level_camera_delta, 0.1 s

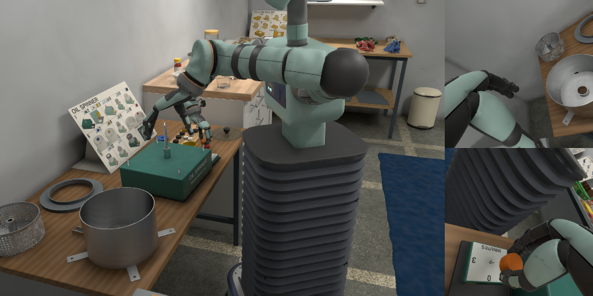R -82 661 1443, 0 100 1, 59 1 -80, 21, tips 13 21 105, 20 54 105, 6 56 105. L -129 357 827, 0 100 0, 99 0 14, 81, tips 13 10 103, 18 -89 104, 3 -90 105. Base. Camera 1501, 0 43 90, 100 1 0

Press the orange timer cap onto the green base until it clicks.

R515524491500490499485t501506498i500496499m500497499 L500500500 B500500500
